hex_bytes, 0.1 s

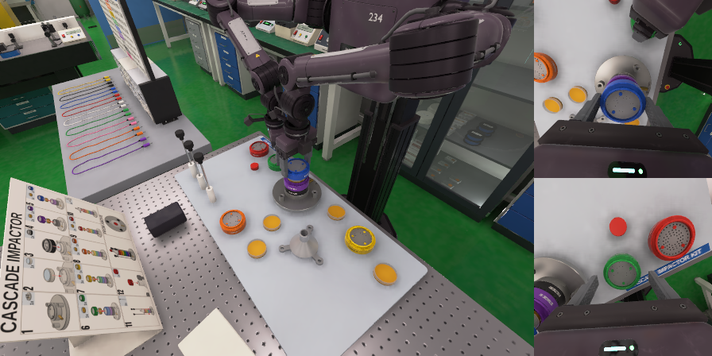R -7 587 726, 0 100 0, -15 0 99, 91. L 50 519 573, -1 100 0, 82 0 57, 77. Base. Camera 652, -5 70 71, 100 7 0

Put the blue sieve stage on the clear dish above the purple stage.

7F97F68048008008002D07F77FB806800800800646800800800
